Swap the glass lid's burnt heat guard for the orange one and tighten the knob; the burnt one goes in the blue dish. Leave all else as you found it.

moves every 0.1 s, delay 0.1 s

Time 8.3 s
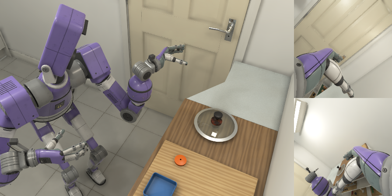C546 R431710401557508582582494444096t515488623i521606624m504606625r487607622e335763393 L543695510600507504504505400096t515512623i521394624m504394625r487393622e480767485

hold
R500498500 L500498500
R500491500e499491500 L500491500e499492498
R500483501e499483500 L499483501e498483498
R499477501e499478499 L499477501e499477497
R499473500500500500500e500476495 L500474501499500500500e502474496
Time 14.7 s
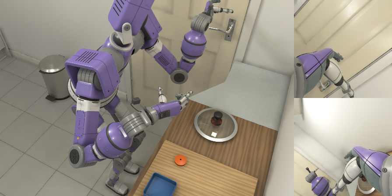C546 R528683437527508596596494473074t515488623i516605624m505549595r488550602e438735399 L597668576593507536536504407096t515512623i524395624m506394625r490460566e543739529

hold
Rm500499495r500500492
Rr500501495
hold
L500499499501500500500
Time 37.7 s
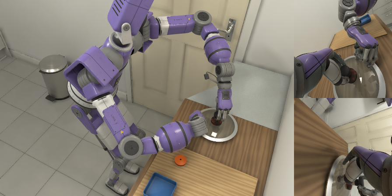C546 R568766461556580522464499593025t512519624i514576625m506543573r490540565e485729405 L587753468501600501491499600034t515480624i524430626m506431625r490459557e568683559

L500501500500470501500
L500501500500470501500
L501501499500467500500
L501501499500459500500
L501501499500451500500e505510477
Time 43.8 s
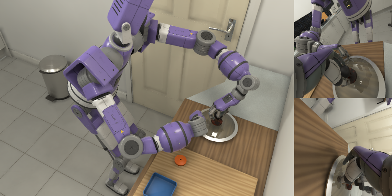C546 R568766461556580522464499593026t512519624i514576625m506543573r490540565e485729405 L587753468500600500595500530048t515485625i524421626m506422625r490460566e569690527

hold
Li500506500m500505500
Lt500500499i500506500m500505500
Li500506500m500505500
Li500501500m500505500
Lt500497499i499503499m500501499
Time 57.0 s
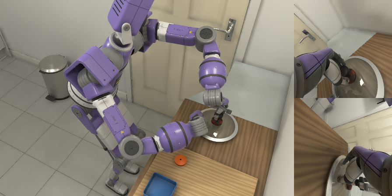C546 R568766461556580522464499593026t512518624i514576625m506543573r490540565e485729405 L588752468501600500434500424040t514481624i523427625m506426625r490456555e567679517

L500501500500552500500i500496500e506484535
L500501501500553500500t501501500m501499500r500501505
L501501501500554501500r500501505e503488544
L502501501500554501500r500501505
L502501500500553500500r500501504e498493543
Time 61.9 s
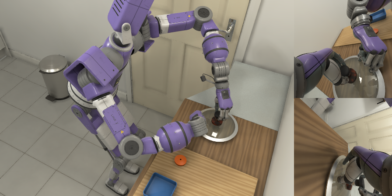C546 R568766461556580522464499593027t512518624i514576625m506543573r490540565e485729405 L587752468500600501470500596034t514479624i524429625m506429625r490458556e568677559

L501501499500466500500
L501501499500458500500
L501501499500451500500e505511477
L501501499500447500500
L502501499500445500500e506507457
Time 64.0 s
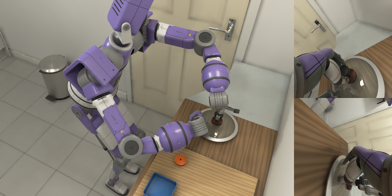C546 R568766461556580522464499593027t512518624i514576625m506543573r490540565e485729405 L587752468501600500464500407034t514479624i523429625m506429625r490457555e566682513

L502501499t505486498i499507499m500507498
L502501499500500501500t501495499i500503499m500503499
L502501498500502502500t499500500i500499500m500499500
L502501498500505502500t499501500i500499500m500499500
L501501499500508501500t500502500i500498500m500498500
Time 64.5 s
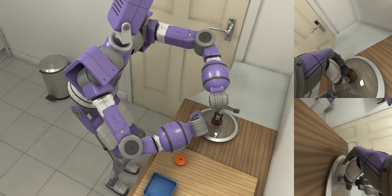C546 R568766461556580522464499593027t512518624i514576625m506543573r490540565e485729405 L587752468501600500463500407036t514479624i524428625m506428625r490457555e566681513

L500501500501517501500t500503500i500498500m500498500
L501501500500527501500t500505500i500495500m500495500r500500501
L501501500500538501500t501504500m500495500r500501505e506487521
L501501500500548500500r500501506
L501501500500551500500r500501505e506483534
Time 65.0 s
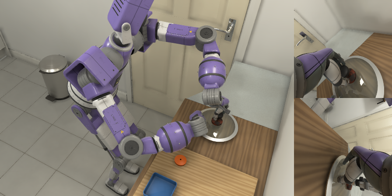C546 R568766461556580522464499593027t512518624i514576625m506543573r490540565e485729405 L588752468500600500429500430046t514484624i523423625m506423626r490457557e568678520

L501501500500552500500m501500500r500501505
L501501500500554500500r500501504
L501501501500552501500r500501504e501492545
L502501501500553501500
L502501500499552501500
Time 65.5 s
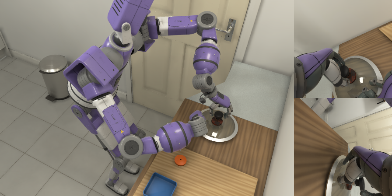C546 R568766461556580522464499593027t512518624i514576625m506543573r490540565e485729405 L587752468500600501402500520048t515485624i523422625m507421626r490459565e570671540

L502501500499550501500
L502501501500547501500
L503501500499540501500
L504500499499530501500
L504499499499523500500e500493498
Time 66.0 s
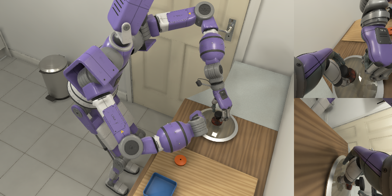C546 R568766461556580522464499593027t512518624i514576625m506543573r490540565e485729405 L587753468500600501454499589048t515485624i523422625m507421626r490459566e568667554

L504500499499522500500e501512506
L503501500500523500500e502528512
L502501500500527500500e502541512
L502501500500533500500e501546506
L502501501500536501500e501543495
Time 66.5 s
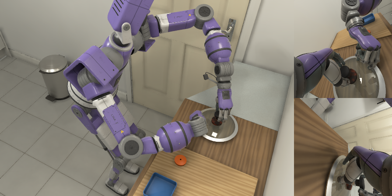C546 R568766461556580522464499593027t512518624i514576625m506543573r490540565e485729405 L587752467501600500496500600048t515485624i523422625m507421626r490459566e568675556

L502501500500542500500
L501502500500549500500
L501501499500553500500
L501501499500552500500e501505444
L501501499500542500500
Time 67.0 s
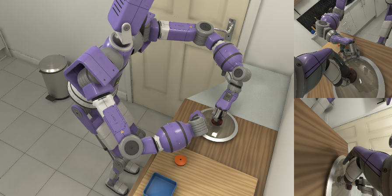C546 R568766461556580522464499593027t512518624i514576625m506543573r490540565e485729405 L587752468500600500571500571048t515485624i523422625m507421626r490459566e570691543

L502500499501529499500
L502501500501516499500
L503500499501507499500
L503501500501503499500
L502501500
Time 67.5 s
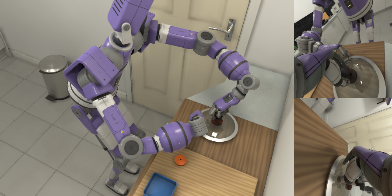C546 R568766461556580522464499593027t512518624i514576625m506543573r490540565e485729405 L587752468500600499595501531048t515485624i523422625m507421626r490459566e569691528

hold
hold
Lt500498500i500501500m500502500
Lt500495500i500505500m500506500
hold
Lt500495500i500505500m500506500
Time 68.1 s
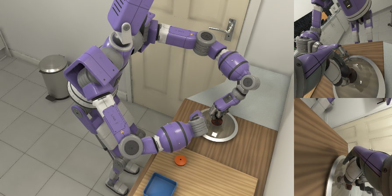C546 R568766461556580522464499593027t512518624i514576625m506543573r490540565e485729405 L587752468500600500596500530042t515482624i523425625m507425626r490459566e569691527

Lt500496500i500504500m500506500
Lt501500500i500499500m500506500
Lt500496500i500502500m500503499
Lt501489498i500505499m499505498r500500497
L502501500500499500500t501486497i499506499m499505497
L502501500500487500500t501489498r500500497
L501501500500472501500t501488498i499507499m500508498r500500497e504498532
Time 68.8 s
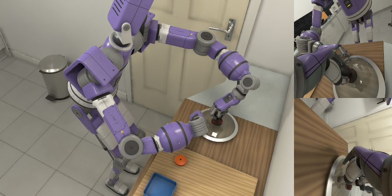C546 R568766461556580522464499593027t512518624i514576625m506543573r490540565e485729405 L587752467501600500595499532035t515479624i524428625m506429625r490459563e569691527

L501501500500459501500t501487498
L502501500500451500500t501485497i499508499m500508498r500500497
L502501501499447500500t502482496i499508498m500508497r500500497e497491553
L502501501499445500500e496481545
L501501500499453500500i499509498r500499497
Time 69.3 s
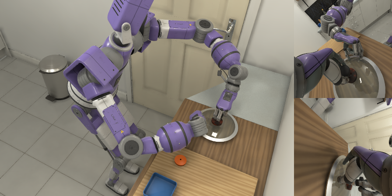C546 R568766461556580522464499593027t512518624i514576625m506543573r490540565e485729405 L588752468501600501540499592034t514478624i524428625m506430625r490459559e569689550

L501501500499462500500e497478518
L501501500499467500500
L500501500499469501500r500499499
L500501500500469501500e499496504
L500501499500468501500
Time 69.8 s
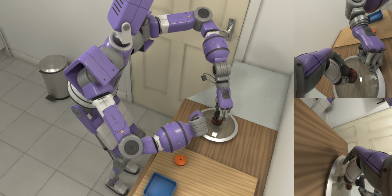C546 R568766461556580522464499593027t512518624i514576625m506543573r490540565e485729405 L588752468500600500475500597034t513478624i524429625m506430625r490458556e568678559

L501501499500466500500
L501501499500460500500
L501501499500452500500
L501501499500447500500t505482496r500499500e506510469
L501501499500445500500
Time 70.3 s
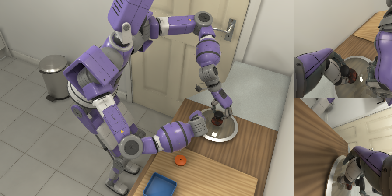C546 R568766461556580522464499593027t512518624i514576625m506543573r490540565e485729405 L587752468499600500416500554034t513478624i524429625m506430625r490458556e568682556

L501501498501446500500e504509453
L502501498501445500500
L502501498501445500500e497512451
L501501499501445500500e495508453
L501502499501446500500t507482496m500508498e493495453
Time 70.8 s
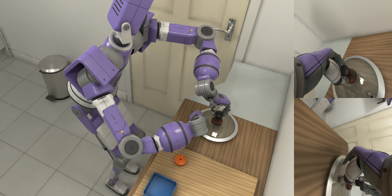C546 R568766461556580522464499593027t512518624i514576625m506543573r490540565e485729405 L587752468500600499409499458034t513479624i524429625m506430625r490457556e570688534

L501501499502446501500e491485454
L501501498501456501500e491484463
L501501498501472500500e494491477
L502501499500485500500
hold
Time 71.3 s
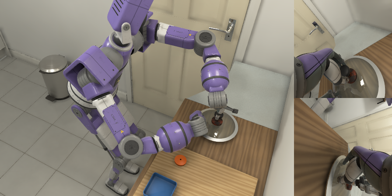C546 R568766461556580522465499593027t512518624i514576625m506543573r490540565e485729405 L587752468501600500462500407034t514478624i524429625m506430625r490457556e566683515

hold
L502501500500500500500
hold
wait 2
L502501499
L502501499501501501500t503492499i499504499m500504499
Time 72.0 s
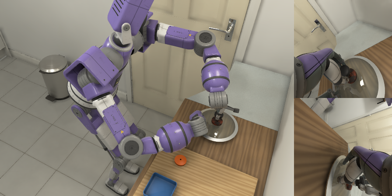C546 R568766461556580522464499593027t512518624i514576625m506543573r490540565e485729405 L587752468502600499464500407034t514479624i524429625m506430625r490457556e566683514

L503501498501502502500t500501500i500499500m500500501e499495497
L503501498500505502500m500499500e500492498
L502501499500509501500t500502500i500499500m500498500
L501502500500518501500t501502500i500498500m500498499e502490506
L501501499500528501500t501503500i500497500m500497500
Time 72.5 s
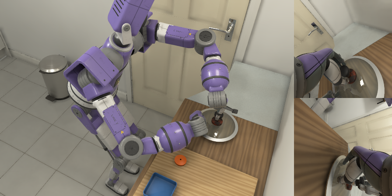C546 R568766461556580522464499593027t512518624i514576625m506543573r490540565e485729405 L588752468501600500454500411039t514481624i524427625m506427626r490457556e566681514

L501501500500539501500t501505500i500495500m501494499r500502504
L501501501501548500500t501503500m501496500r500503506
L501501500500553500500r500503507
L501501500500554500500r500501505
L501501500500553501500r500500504e503489544
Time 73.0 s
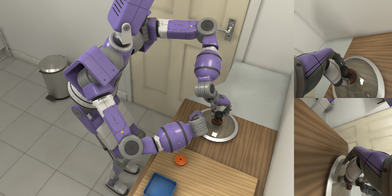C546 R568766461556580522464499593027t512518624i514576625m506543573r490540565e485729405 L588752467500600500404500473048t515485624i524422625m507422625r490460563e569674527

L501500500500553501500
L501501500500552501500e498493543
L502501501499552501500
L502501501499550501500e495490531
L501502501500546501500
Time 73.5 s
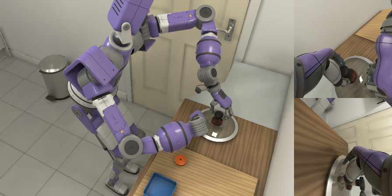C546 R568766461556580522464499593027t512518624i514576625m506543573r490540565e485729405 L587752468500600501424499564048t515485624i524422625m507422625r490460566e569670549

L503500499499538500500
Re501502502 L504499499499528501500e497478491
L504500500499521501500e498484488
L505500499499519500500e501504499
L503501499500518500500e502524514
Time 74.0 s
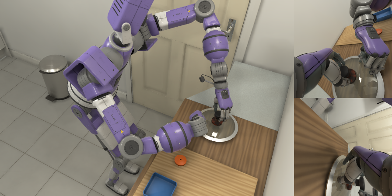C546 R568766461556580522464499593027t512518624i514576625m506543573r490540565e485729405 L587752468500600500472500596048t515485624i524422625m507422625r490460566e567661550

L502501500500522500500e504540517
L501501500500529500500e503548514
L502501501500534500500e502547504
L502502502500539500500
L502501500500546500500
